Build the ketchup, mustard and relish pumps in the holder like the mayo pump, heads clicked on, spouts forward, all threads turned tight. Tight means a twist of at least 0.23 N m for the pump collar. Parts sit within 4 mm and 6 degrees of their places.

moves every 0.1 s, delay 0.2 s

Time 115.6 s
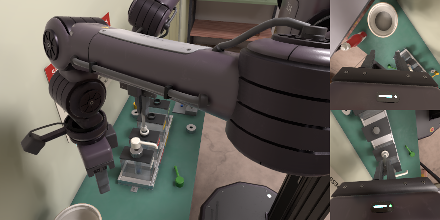C539 R483625399500600500588500453008e526530456 L465613332500600500453500588051e525530291

R502514501499499500500
R501521501
R501523501
R501523501500500500500
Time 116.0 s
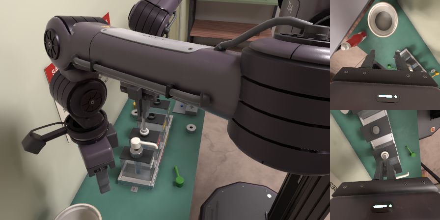C539 R483628399500600500589500454008e525532456 L466613332500600500453500588051e525530291

R502521501
R502517500
R502513501
R501511501
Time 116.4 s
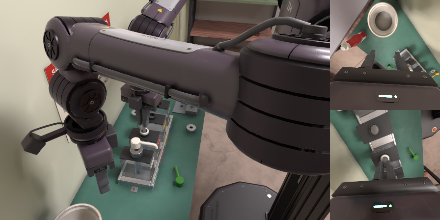C539 R483637399500600500589500454008e524537455 L466613332500600500453500588051e525530291

R501510501
R502509501e499505493
hold
hold
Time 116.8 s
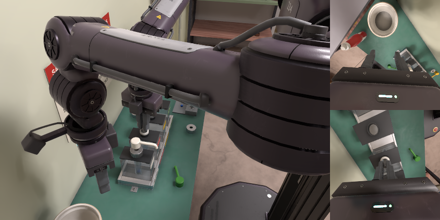C539 R483640399500600500589500454008e523539454 L466613332500600500453500588051e525530291

R502505501
R502502501
hold
hold
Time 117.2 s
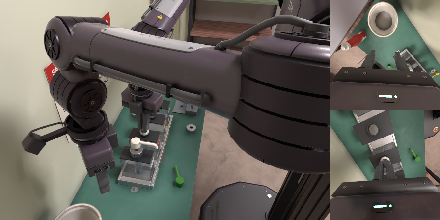C539 R483640399500600500589500454008e524539454 L466613332500600500453500588051e525530291

hold
hold
R502501500500500500533
hold
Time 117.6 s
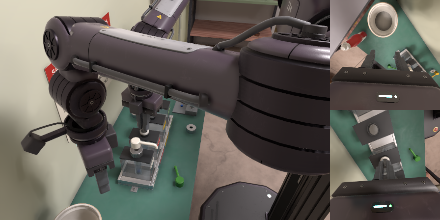C539 R483640399500600500589500454008e524539454 L466613332500600500453500588051e525530291

hold
hold
R501501501
hold
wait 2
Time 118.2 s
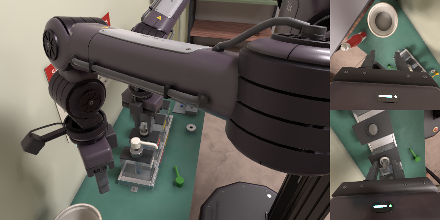C539 R483641399500600500589500454041e523539454 L465613332500600500453500588051e525530291

R502498501
R502493501
R501487502 L502499501
R501479504500499500500 L504501505500499500500
R503473507500498500500 L508502511500497500500
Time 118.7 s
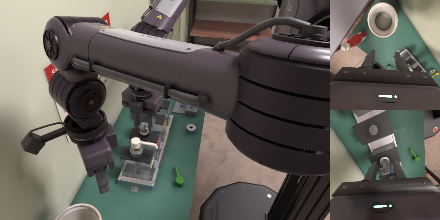C539 R483639399500600500589500454041e524538455 L465613332500600500453500588051e525530291

R504475513500497500500 L512504519500495500500
R505482521500495500500 L515507526500493501500
R506492531500492500500e506488522 L520510533500491501500
R507501539500490500500 L524511538500489500500e488499513
